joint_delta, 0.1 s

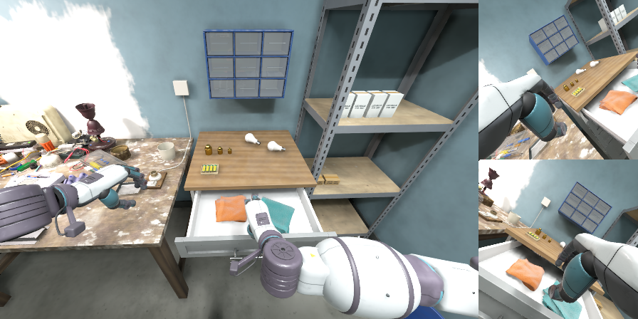R joints 74 45 -83 135 -17 -82 83, 602 -43 859, 51 5 -86, 85 10 52, 48, tips 22 23 153, 29 92 155, 6 92 154. L joints 69 91 -58 137 24 -33 65, 604 322 982, 40 -12 -91, -87 26 -41, 36, tips 22 -30 153, 30 -86 154, 6 -87 154. Torso joints 435. Base. Head 0 37. Camera 225 1 1402, 80 0 -60, 0 -100 0

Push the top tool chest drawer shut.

R455519465523359489533497t500502500i500499500m500499500 L500500500500501500499501t500500500i500500500m500499500 B500500500
